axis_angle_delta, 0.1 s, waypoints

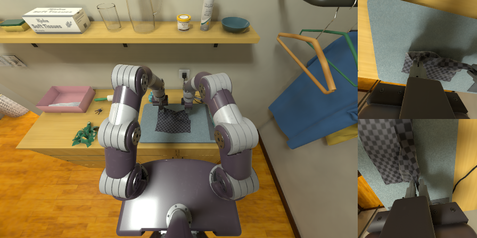R 517 -60 997, 1 -1 -100, 100 -3 1, 12. L 509 115 1017, 0 0 -100, 1 -100 0, 2. Base. Head 0 57. Camera 13 0 1673, 54 0 -84, 0 -100 0

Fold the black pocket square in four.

right position: 2.7 -0.1 -0.8; rotation: 0.69 0.50 -0.51 0.6; gripper: 0.6
left position: 2.6 -0.1 -0.7; gripper: 0.0
base: 0.0 -0.1 0.0
head: 0.1 -0.2
